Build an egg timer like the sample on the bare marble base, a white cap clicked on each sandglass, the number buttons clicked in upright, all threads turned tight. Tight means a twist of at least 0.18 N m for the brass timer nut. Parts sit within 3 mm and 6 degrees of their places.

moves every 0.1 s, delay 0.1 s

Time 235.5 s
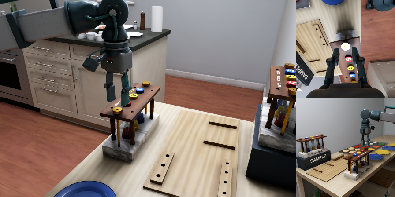C526 R480574403500600500411500546036e455523400

R513497536500444500500
R514499538500440500503
R514500539500438500500
R515500539500437500505
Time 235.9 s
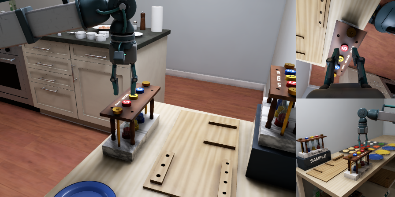C526 R484572414500600500401500488036e459521409

R515500539500437500500
R515500539500437500500
R515500539500437500500
R514500539500437500500
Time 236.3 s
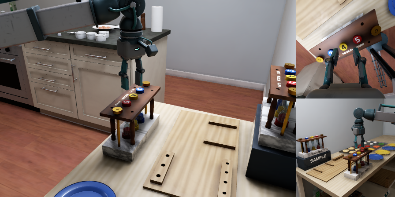C526 R489572427500600500431500427041e464520420

R514500539500437500500
R514500539500437500500
R515500539500437500500
R514503538500439500500
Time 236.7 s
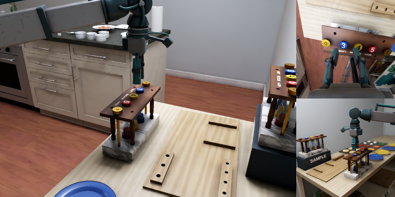C526 R493572439500600500494500400041e469520431

R514509536500441500500
R511513531500450500500
R508516522500463500500
R505513514501478500500
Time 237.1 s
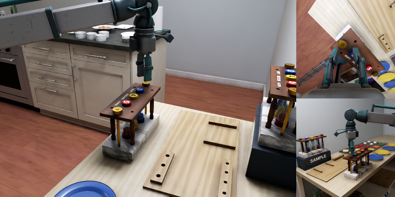C526 R497575450500600500553499415041e473522442

R502509507501489500500
hold
hold
hold
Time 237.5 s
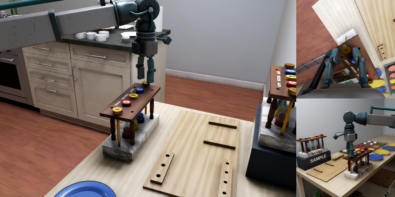C526 R498578453500600500564500423041e474525444

hold
R501504499
R502508499
R502510499
R501510499
R501508500
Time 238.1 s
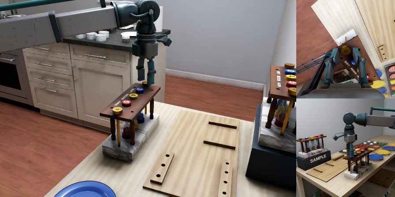C526 R498580453500600500564500423041e475526444

hold
R500503500
hold
R500501500500500500476
